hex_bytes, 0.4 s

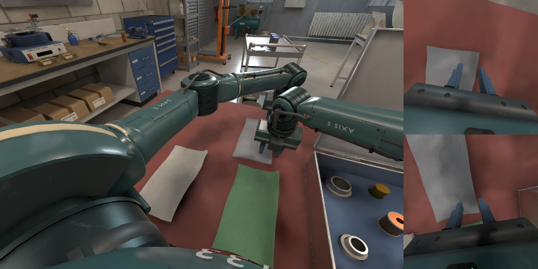R 217 383 370, 10 97 24, 92 0 -38, 36. L 287 383 536, 9 97 24, 92 1 -39, 36. Base. Head 43 40. Camera 418, 0 64 77, 100 0 0

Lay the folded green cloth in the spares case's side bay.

6837E361283177282AAB96AD7F562081D771826ABC800800800800800
